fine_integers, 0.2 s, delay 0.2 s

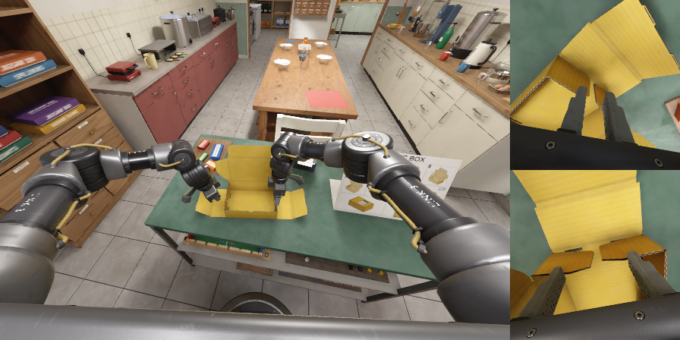R 573 -78 82, 1 2 -100, -100 -1 -1, 78. L 540 186 109, 21 -14 -97, 82 56 10, 22. Base. Head 2 49. Camera 125 3 752, 66 2 -75, 3 -100 0
57277,-7826,8209,-22181,21971,115,7837,54013,18601,10860,13642,25482,-365,2159,0,0,0,339,8471

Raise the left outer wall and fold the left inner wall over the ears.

57304,-7919,7217,-22261,22050,227,7893,54887,23989,10191,9540,27076,-82,2159,3,0,1,345,8470
